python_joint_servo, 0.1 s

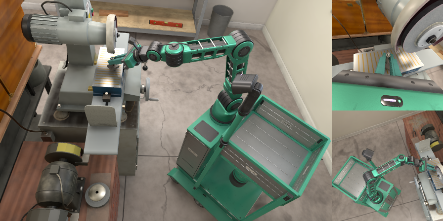R joints -67 11 -6 90 34 25 8, 760 458 462, 77 33 -55, 39 -92 0, 14. Camera 6 994 1282, 34 -50 -80, -72 -68 12
arm.servo_j([-1.170, 0.185, -0.113, 1.573, 0.590, 0.435, 0.134])
arm.gripper.move(0.014)

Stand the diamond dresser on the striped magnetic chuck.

arm.servo_j([-1.160, 0.190, -0.115, 1.569, 0.578, 0.433, 0.134])
arm.gripper.move(0.000)
